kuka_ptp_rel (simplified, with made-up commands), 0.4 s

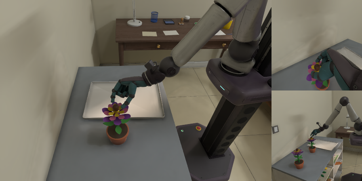R joints -29 34 -17 111 30 -20 51, 640 126 1043, 55 49 -68, 67 -74 0, 21, tips 15 22 125, 15 72 126, 7 43 74, -10 41 66, -22 39 59. Torso joints 746. Base. Camera 672 592 1533, -15 -72 -68, -98 19 2

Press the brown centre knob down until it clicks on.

PTP_REL {A1 -0.66, A2 0.74, A3 0.49, A4 0.83, A5 0.65, A6 -1.59, A7 0.31}
